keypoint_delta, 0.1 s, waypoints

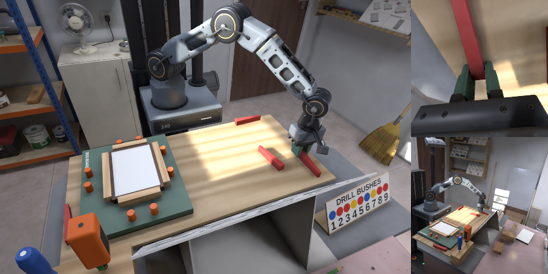R 328 540 595, 0 100 0, -96 0 -28, 20. Base. Camera 1420, 1 63 78, 100 -1 0

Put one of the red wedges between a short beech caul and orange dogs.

R493472497493500499504499501 B500500500
